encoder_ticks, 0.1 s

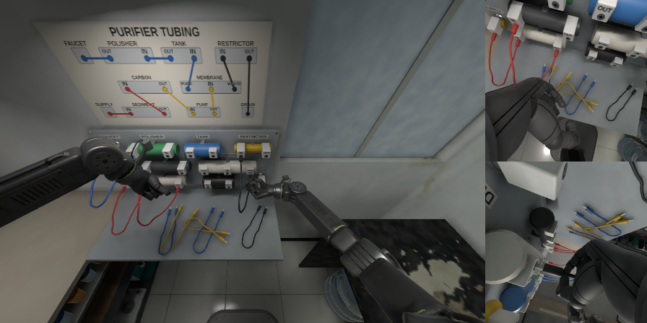R joints 32 22 -41 64 128 -56 100, 568 -20 224, 35 79 50, -17 58 -80, 0, tips 15 32 90, 16 45 91, 6 38 52, -8 36 47, -18 35 43. L joints 64 73 -65 121 91 -77 101, 422 221 332, -24 -71 -66, -55 -46 70, 14, tips 14 -21 90, 14 -59 92, 6 -36 62, -8 -34 55, -18 -33 50. Torso joints 851. Base. Head 0 44. Camera 135 1 746, 72 0 -69, 0 -100 0
2409,2297,1580,2773,3506,1407,3187,0,15,32,90,16,45,91,6,38,52,-8,36,47,-18,35,43,2782,2882,1313,3426,3079,1177,3192,14,14,-21,90,14,-59,92,6,-36,62,-8,-34,55,-18,-33,50,851,0,0,2048,2047,2543

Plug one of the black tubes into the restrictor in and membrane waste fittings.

2417,2313,1567,2793,3484,1444,3228,0,20,59,67,23,19,66,6,38,53,-9,36,47,-17,34,43,2782,2880,1312,3423,3078,1176,3192,14,14,-20,90,14,-59,92,6,-36,62,-8,-34,56,-18,-33,50,851,0,0,2048,2046,2543
